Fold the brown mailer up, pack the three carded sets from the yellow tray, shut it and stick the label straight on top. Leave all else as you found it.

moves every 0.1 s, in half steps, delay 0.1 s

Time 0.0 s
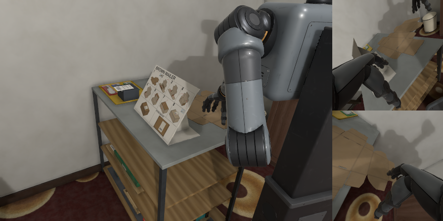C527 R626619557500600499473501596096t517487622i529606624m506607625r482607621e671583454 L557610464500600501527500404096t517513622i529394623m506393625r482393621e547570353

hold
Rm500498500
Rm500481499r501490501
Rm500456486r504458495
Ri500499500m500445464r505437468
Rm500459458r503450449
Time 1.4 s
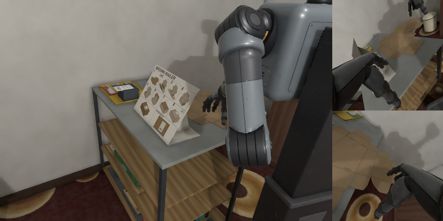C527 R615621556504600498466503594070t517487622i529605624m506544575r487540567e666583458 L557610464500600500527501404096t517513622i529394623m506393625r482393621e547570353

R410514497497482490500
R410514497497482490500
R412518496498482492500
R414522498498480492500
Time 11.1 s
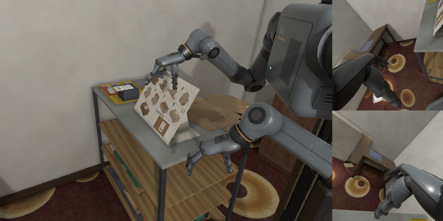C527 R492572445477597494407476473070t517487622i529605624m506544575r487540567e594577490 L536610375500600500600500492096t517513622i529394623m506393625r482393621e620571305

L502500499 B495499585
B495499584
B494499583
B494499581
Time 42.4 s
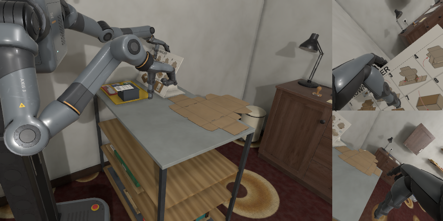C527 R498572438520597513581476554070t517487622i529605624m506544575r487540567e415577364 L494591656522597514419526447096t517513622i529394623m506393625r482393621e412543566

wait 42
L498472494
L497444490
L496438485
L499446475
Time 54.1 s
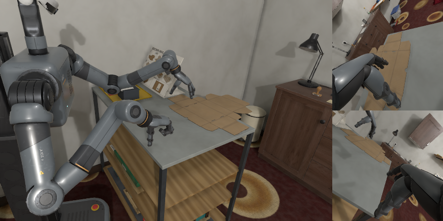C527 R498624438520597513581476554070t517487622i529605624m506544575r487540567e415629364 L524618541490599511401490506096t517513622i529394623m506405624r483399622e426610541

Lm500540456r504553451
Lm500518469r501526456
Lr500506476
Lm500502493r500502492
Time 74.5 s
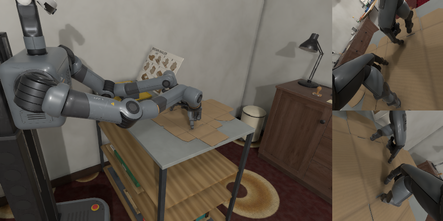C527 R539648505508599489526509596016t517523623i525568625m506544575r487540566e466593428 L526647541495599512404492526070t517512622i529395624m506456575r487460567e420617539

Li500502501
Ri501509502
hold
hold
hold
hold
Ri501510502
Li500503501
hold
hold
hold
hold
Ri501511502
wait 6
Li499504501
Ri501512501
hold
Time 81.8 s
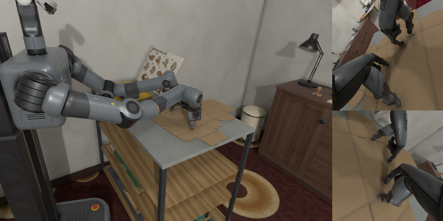C527 R539648505508599489525509596016t517523623i526569625m506544575r487540566e466593428 L526646541496599512404492526068t517512622i528400625m506456575r487460567e420617539

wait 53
Ri501512501
hold
hold
hold
hold
hold
Ri501512502
hold
hold
hold
hold
hold
hold
hold
hold
hold
hold
hold
Ri501512502
Ri501512503
hold
hold
hold
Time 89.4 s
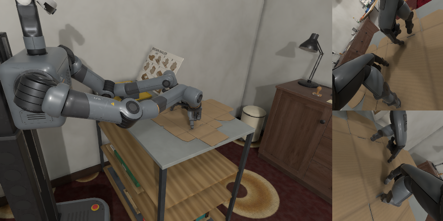C527 R539648505508599489525509596016t517523623i525569625m506544575r487540566e466593428 L526646541495599512404492526068t517512622i528400625m506456575r487460567e420617539

Ri501513501
hold
hold
Ri501514501
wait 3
Ri501514500
hold
hold
Ri501513502
hold
hold
Ri501512502
hold
hold
Ri501512503
hold
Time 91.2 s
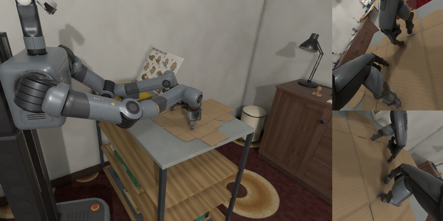C527 R539648505508599489525509596016t517523623i526569624m506544575r487540566e466593428 L526646541496599512404492526068t517512622i528400625m506456575r487460567e420617539

hold
hold
hold
hold
hold
Ri501513501
hold
hold
Ri501513501
hold
hold
hold
hold
hold
hold
hold
hold
Ri501513502
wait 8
R492524486496504501500 L493520492502504508500
R481522470496508501500 L487522477502508508500
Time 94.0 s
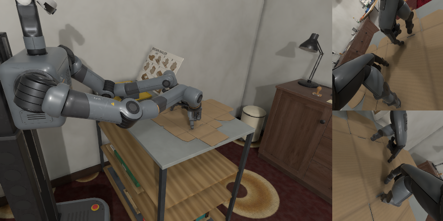C527 R539648504508599489526509596017t517523623i526570625m506544575r487540567e466595425 L526646541496599512404492526068t517512622i528400625m506456575r487460567e420617539

R469524457497510503500 L483524463500512508500
R463526450495512504500i500503500 L480524454500514508500i499508501
R462526442493514504500i499495500 L479524448500516508500
R461526436493514504500i499488500 L479524443501518510500
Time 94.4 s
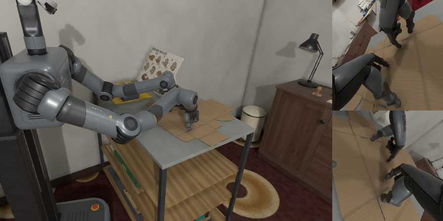C527 R533648496508599490534507594025t517523623i527587626m506544575r487540567e464606410 L523646534498599512406494533066t517513622i528404626m506456575r487460567e416621538

R461524430493514504500i498483499 L478524440503518510500i499504501
R459524429493516506500i498480499e476532430 L476526438503518510500
R456524427492518507500i498479498 L475526436503520510500
R455524430491518505500i498481497 L475526436503520510500i500502500
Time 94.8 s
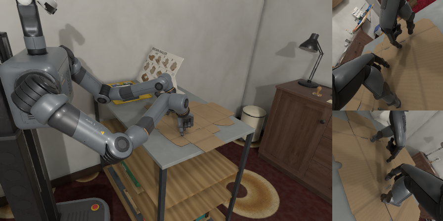C527 R523648483506599490545506589021t517523623i526578626m506544575r487540567e458614394 L519646521499599513410494544065t517513622i528406626m506456575r487460567e414623535

R455524430493518504500i498484497 L473526437503520510500i500501500
R455522432493516504500 L473526435503520510500
R455518432493516506500 L473524435503520510500i500501500
R456518436495516506500i500498500 L474524439505518509500
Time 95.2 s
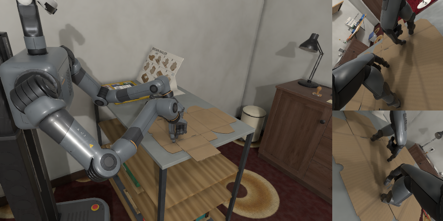C527 R513649469504599488556508582013t517523623i525562623m506544575r487540567e449619381 L514646508501599512417494556065t517513622i528405626m506456575r487460567e412626533

R459516439495516504500i500501500 L475524441505518509500i500501500
R461516443495514504500i500503501 L475524443505518509500
R464516446495514504500i500504501 L478524446505516509500
R467516449497514503500i500505502 L480524452505514509500
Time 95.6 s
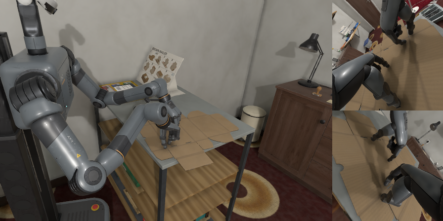C527 R504649457502599487565508575013t517524623i525563623m506544575r487540567e440621371 L509646496503599513424494565065t517513622i528405626m506456575r487460567e411627530

R471518456497512503500i500505502 L481524456505514509500
R477518465495508506500i500505502 L485524463505512509500
R487518477495504506500i500505502 L490524474
Ri500504501 Li500499500
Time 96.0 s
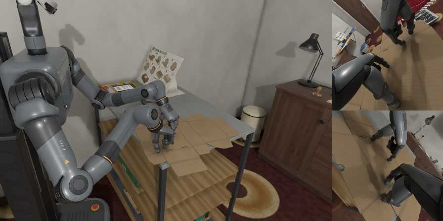C527 R498648450501599487571508570015t517524623i525567625m506544575r487540567e435622366 L506646488503599512429494570065t517513622i528407626m506456575r487460567e411628528

L496526495
R500522494i500503501 Li500498500
L497526497507504508500
hold
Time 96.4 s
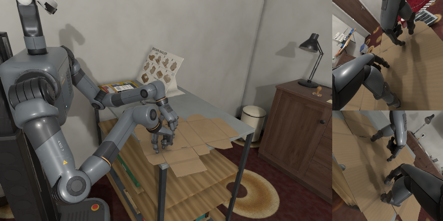C527 R498648449501599487571508570016t517523623i525569625m506544575r487540567e435622365 L506646488503599512429494570065t517513622i528407626m506456575r487460567e411628528

Li500497499
hold
hold
Li500497500
hold
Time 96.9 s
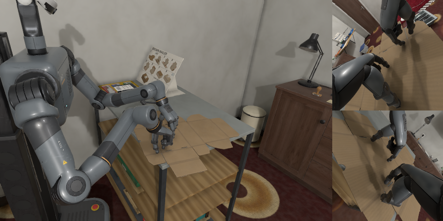C527 R498648449501599487571508570016t517523623i525569625m506544575r487540567e434622365 L506646488503599512429494570065t517513622i528406626m506456575r487460567e411628528

Ri500503500
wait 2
Li500496499
hold
Li500495499
R496520495495504504500i500502501 L496524495507506508500
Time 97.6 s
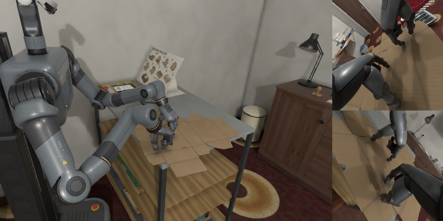C527 R498648449501599487571508570017t517523623i526570624m506544575r487540567e434622365 L506646488503599512429494570065t517513622i528406626m506456575r487460567e411628528

R486520496495508504500 L494522493507512508500
R476522497497512505500 L491520492506516507500
R466522499497516505500i500500501 L489520491504518507500i500497499
R463522500495516506500i500499501 L487520491504520507500i500498499
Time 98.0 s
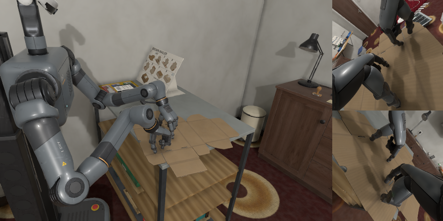C527 R494648449501599487578507562018t517523623i526573625m506544575r487540567e432624366 L505646487504599512436493576067t517513622i528402625m506456575r487460567e411628529

R467522501495514506500i499497501 L490518495506520507500
R473524501496510507500i499495500 L491518496506516507500
R485522500496504507500i499495500 Li499503501
Li499505501
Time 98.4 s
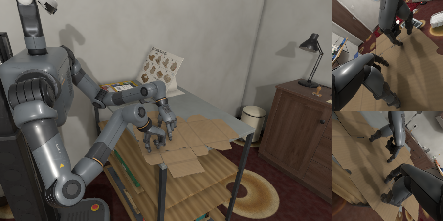C527 R490648449500599487583507556018t517523623i526572626m506544575r487540567e429626367 L503646486505599512443493582068t517513622i528400624m506456575r487460567e412627530

R494522500i499494499 L498518501i499506502
Li499507502
Li499508502
Ri499493498
hold
Ri499492498 Li499508501
Ri499492499
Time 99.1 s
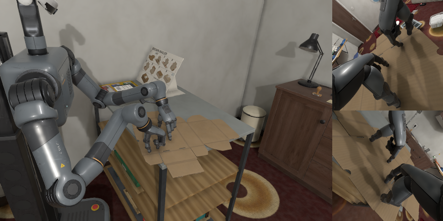C527 R490648449500599487583508556018t517523623i526572625m506544575r487540567e429626367 L503646485505599512444493582067t517512622i528401625m506456575r487460567e412627530

Ri499492499
Ri499491499 Li499508502
hold
hold
Ri499490498
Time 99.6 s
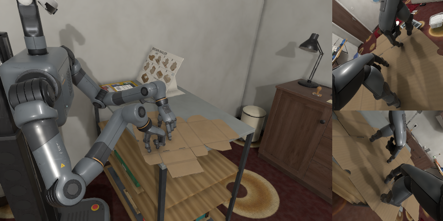C527 R490648450499599487583508556017t517523623i526571625m506544575r487540567e429626367 L503646485505599511444493582067t517512622i528402626m506456575r487460567e412627530

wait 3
Ri499490498
Li499507501
Ri499489498
hold
hold
Ri499489498
hold
Ri499488498
hold
hold
Li499508501
hold
Li499508502
Ri499488497 Li499508502
hold
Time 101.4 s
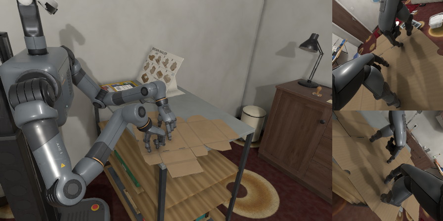C527 R490648450500599487583508556017t517523623i526570625m506544575r487540567e429626367 L503646485505599511444493583067t517512622i528402626m506456575r487460567e412627530

hold
R493510496 L499520504
R493500496 L499522504i499507501
R495490497 L500524506
R510476497i500503501 Li499505501
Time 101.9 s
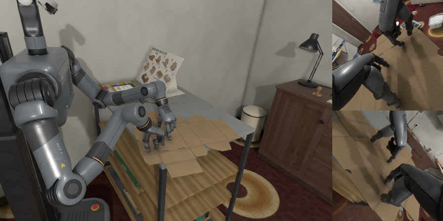C527 R488648449497599486582510556012t517523623i525559623m506544575r487540567e430626367 L503646485505599511444494583066t517512622i528403626m506456575r487460567e412627530

R544472487i501509502
R580470475i501509502
R595470468
R599470467i500503500 Li499505501
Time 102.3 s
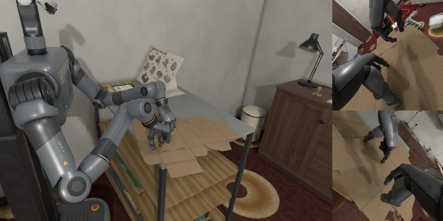C527 R500641445497599485582511556015t517524623i525567625m506544575r487540567e438622368 L503646485505599511444494583067t517513622i528403626m506456575r487460567e412627530

R599474469
R595478475501500498500 Li499504500
R572488483506490492500 Li499503500
R548498492513480488500
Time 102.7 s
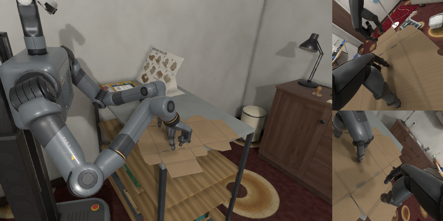C527 R520635439498599487581509557016t517523623i526569625m506544575r487540567e445617369 L503646485505599511444494583067t517513622i528402626m506456575r487460567e412627530

R532502497516474485500
R529504498518472484500
R529508500518472484500 Li499505501
R529510500520474484500 Li499506501
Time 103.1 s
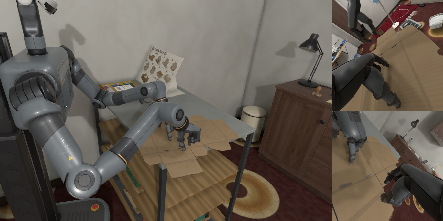C527 R527635439510599500568493573016t517523623i526569625m506544575r487540567e442617366 L503646485505599511444494583067t517513622i528402625m506456575r487460567e412627530

R529510500520474484500
R529510500518472484500 Li499507501
R529512500516472485500 Li499507502
R529512500518472484500 Li499507502
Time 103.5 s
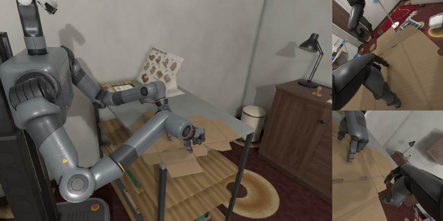C527 R533636440521596517550474583016t517523623i526569625m506544575r487540567e441617364 L503646485505599511444494583067t517513622i528403625m506456575r487460567e412627530

R529512500518472484500
R529512498519472486500 Li499507501
R529512498519474486500
R529512498516474485500 Li499506501
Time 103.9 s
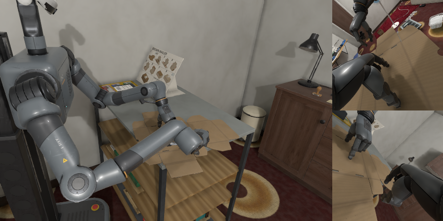C527 R539638440526590536528458586016t517523623i526569625m506544575r487540567e443616366 L503646485505599511444494583066t517513622i528403626m506456575r487460567e412627530

R529514498516472485500
R530514497518472484500
R529516498518472484500
R527516499516472485500 Li499506501
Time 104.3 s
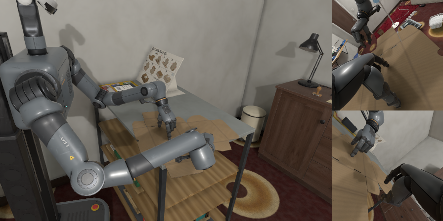C527 R545640440527580553504444583016t517523623i526569625m506544575r487540567e450615374 L503646485505599511444494583066t517513622i528403626m506456575r487460567e412627530

R521520502515474487500 Li499505501
R516526506513480488500
R508538514507488494500
R502548522
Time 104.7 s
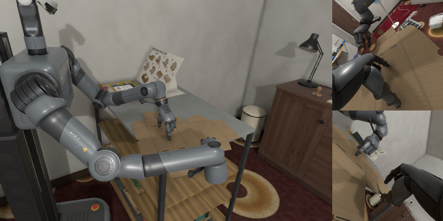C527 R548644441524571567484435574016t517523623i526569625m506544575r487540567e459610384 L503646485505599511444494583066t517513622i528403626m506456575r487460567e412627530

R499542525
R495528524 Li499505501
R490510532 Li499504501
R488496539
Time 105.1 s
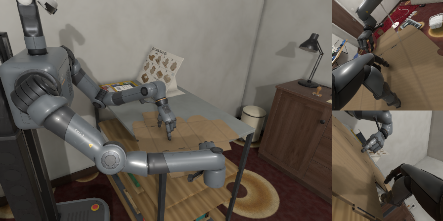C527 R547651447523571567484435574016t517523623i526569625m506544575r487540567e458612387 L503646485505599511444494583067t517513622i528403626m506456575r487460567e412627530

R488488537498500499500
R490484530493500498500
R494468529482500497500 Li500503500
R494456535472500496500 Li500502500
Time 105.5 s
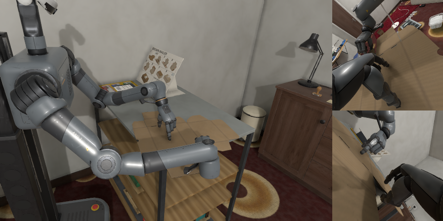C527 R544647454524574563483439577018t516522623i526569625m506544575r487540567e455615385 L503646485505599511444494583066t517513622i528403626m506456575r487460567e412627530

R491456540471500494500t501502500
R489466543475500493500
R490476545477500494500t501503500e510486493
R489486549476500495500
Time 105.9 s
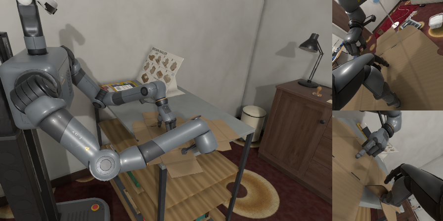C527 R541639462528584547480458588018t517522624i526569625m506544575r487540567e456613383 L503646485505599511444494583067t517513622i528402625m506456575r487460567e412627530

R488498551476500495500t500504500
R486508554477500494500 Li499503501
R488520551478500496500
R489530547476500497500 Li499504501
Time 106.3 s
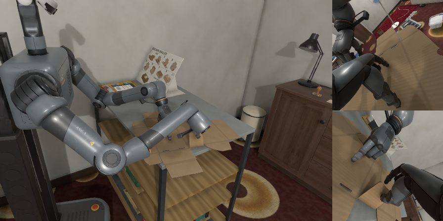C527 R538638473532590531479475595016t517524624i526569625m506544575r487540567e460610387 L503646485505599511444494583067t517513622i528402626m506456575r487460567e412627530

R491544540474500495500
R492546531475500493500i500498500
R500518506483496484500t501504499
R510486476491492478500t501512497i499490498m500500498r500500498
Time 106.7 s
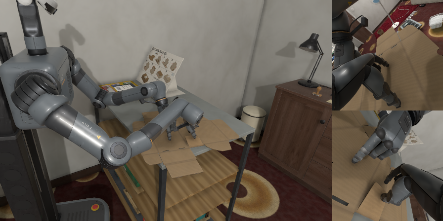C527 R535646480537592514477494597015t517525624i525568625m506544575r487540567e461609391 L503646485505599511444494583067t517513622i528402626m506456575r487460567e412627530

R516476462496494485500t502524493i498479493m500500497r500500497 L499522504
R519482463498496494500t502526491i498476491m500500497r500500497
R518488470t503523490i498479490m500500497r500500497
R519494472t503520491i498481490m500500497r500500497 Li499503500
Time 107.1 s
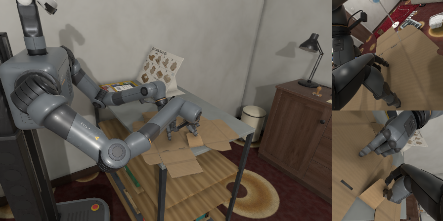C527 R538641472546588513473500596000t517541620i524556622m506544572r487540563e461608385 L503646485505599511444494583067t517513622i528402626m506456575r487460567e412627530

R523500464t503520491i498478489m500500497r500500497
R528506454i498477488m500500497r500500497
R524512466t503513495i499481491m500500497 Li499505501
R518518482t502507498i499484493m500500497r500501498 Li499508502
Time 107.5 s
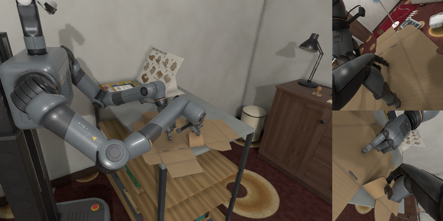C527 R541638466546588514473499596000t517545619i524557622m506544568r487540560e461607382 L503647486505599511444493582068t517513622i529399624m506456575r487460567e411627530

R514520492t502503500i499489496m500500497r500501498 Li499509502
R514520492t501500501i499492498m500500497 L501522502i499510502
Rt501499501i500495499m500501498r500501498 Li499511502
R508514498t501499501i500498500
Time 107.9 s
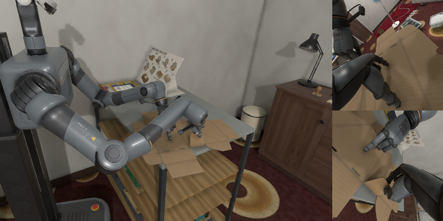C527 R542639464545588513473499596000t517541621i524555622m506544564r487541557e461607382 L503646485505599511444494582068t517512622i528400625m506456575r487460567e412627530

R504510501r500501499 Li499509502
Rt500502500r500501500
Rt501508498i500493498
R500502500t501509497
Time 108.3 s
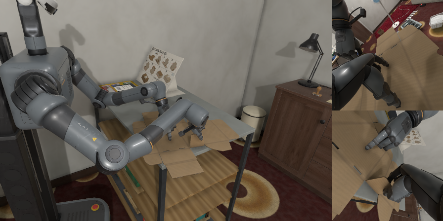C527 R542640464545588513473500596000t517539622i524555623m506545564r486543556e461607382 L503646485505599511444494583067t517512622i528402625m506456575r487460567e412627530

R488490495t501509497i499492497
R476480488i499491496
R465478487 L498522507
R461482486t502509497
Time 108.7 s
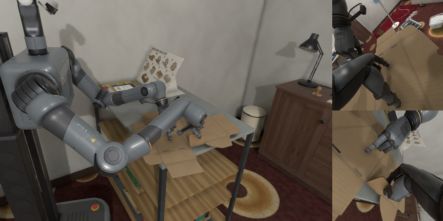C527 R539637462545588513473500596000t516540622i524555623m506545564r486543556e459607378 L503646485505599511444494583067t517512622i528402626m506456575r487460567e412627530

R457488488
R455494488
R455500488
R457508488
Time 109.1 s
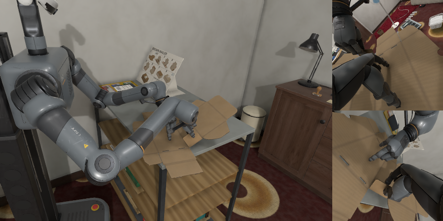C527 R530635460546588513473500596000t516540622i524555623m506545564r486543556e454609371 L503646485505599511444494583066t517512622i528403626m506456575r487460567e412627530

R457516488
R459524489
R464530490501500502500
R471534492
